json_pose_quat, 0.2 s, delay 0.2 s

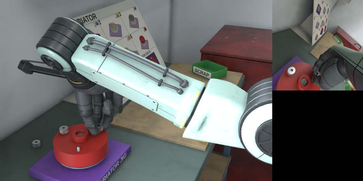R 614 -51 892, 0 0 -100, 12 -99 0, 10, tips 20 43 148, 31 71 150, 8 72 149, -13 48 74. Camera 238 451 1278, 44 -79 -43, -88 -48 0
{"arm": {"position": [0.614, -0.051, 0.892], "rotation": [0.002, 0.998, 0.060, 0.001], "gripper": 0.010, "thumb": [0.020, 0.043, 0.148], "index": [0.031, 0.071, 0.150], "middle": [0.008, 0.072, 0.149], "ring": [-0.013, 0.048, 0.074]}}

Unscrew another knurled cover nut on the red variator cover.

{"arm": {"position": [0.613, -0.052, 0.894], "rotation": [-0.001, 0.951, 0.308, 0.002], "gripper": 0.000, "thumb": [0.022, 0.059, 0.142], "index": [0.029, 0.061, 0.147], "middle": [0.007, 0.063, 0.146], "ring": [-0.013, 0.049, 0.071]}}
